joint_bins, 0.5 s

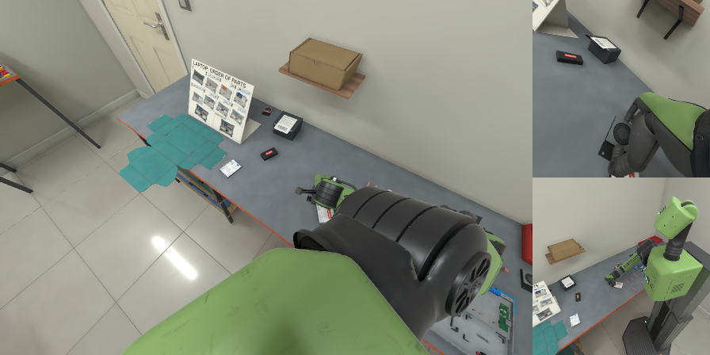R joints -38 47 129 -77 86, 279 -373 73, -2 2 -100, 63 -78 -3, 28, tips 16 18 107, 16 78 108, 6 45 63, -10 42 56. Torso joints 792. Base. Camera 108 -38 732, 44 -27 -86, -53 -85 0

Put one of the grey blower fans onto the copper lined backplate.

130 127 127 128 126 35 128 128 128 128 128 128 128 128 128 128 128 128 128 20 141 78
